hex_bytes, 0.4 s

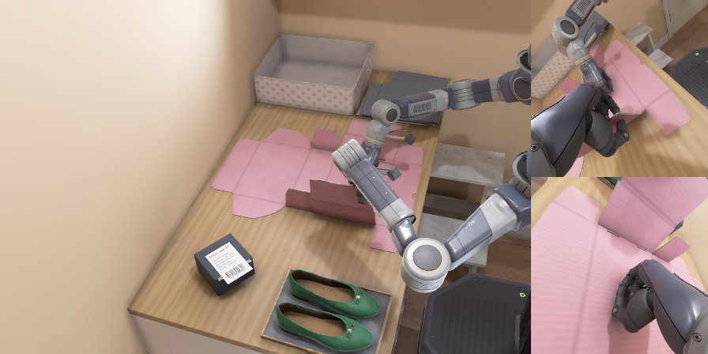R 202 1212 1209, -2 100 -1, -64 -2 -76, 0, tips 18 40 105, 20 50 106, 6 45 63, -10 43 56, -22 42 51. L 170 1073 1020, -5 99 -11, -42 -12 -90, 0, tips 19 -36 107, 20 -50 105, 6 -45 63, -10 -43 57, -22 -42 51. Base. Camera 2009, -6 69 72, 100 9 0

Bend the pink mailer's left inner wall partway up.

7FC7FB802800800800FFF8008008008008008008008008008008008008008008007D06557A06E581B76BFFF7FE84F82B7F27D8820800800800800800800800800800800800800
